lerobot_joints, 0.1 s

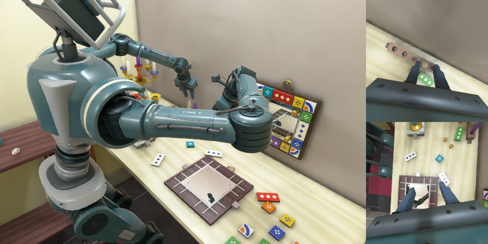R joints 103 63 -101 106 -61 78 -66, 417 -224 242, -12 41 -90, 96 26 0, 61. L joints 96 20 -113 74 77 -63 -104, 624 132 147, 40 10 -91, 26 -96 0, 33. Torso joints 406. Base. Camera -180 -712 707, 57 63 -53, 75 -66 1
{"right_j1.pos": 102.7, "right_j2.pos": 63.0, "right_j3.pos": -100.5, "right_j4.pos": 105.8, "right_j5.pos": -61.2, "right_j6.pos": 78.3, "right_j7.pos": -65.7, "right_grip.pos": 55, "left_j1.pos": 96.5, "left_j2.pos": 20.4, "left_j3.pos": -113.1, "left_j4.pos": 74.4, "left_j5.pos": 77.3, "left_j6.pos": -63.5, "left_j7.pos": -104.4, "left_grip.pos": 30, "t1.pos": 405.9, "forward.pos": 0.0, "left.pos": 0.0, "turn_left.pos": 0.0}

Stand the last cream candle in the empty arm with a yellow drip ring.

{"right_j1.pos": 102.7, "right_j2.pos": 63.0, "right_j3.pos": -100.5, "right_j4.pos": 105.7, "right_j5.pos": -61.2, "right_j6.pos": 78.3, "right_j7.pos": -65.7, "right_grip.pos": 55, "left_j1.pos": 96.0, "left_j2.pos": 20.7, "left_j3.pos": -113.2, "left_j4.pos": 74.5, "left_j5.pos": 77.0, "left_j6.pos": -62.7, "left_j7.pos": -105.5, "left_grip.pos": 27, "t1.pos": 405.9, "forward.pos": 0.0, "left.pos": 0.0, "turn_left.pos": 0.0}
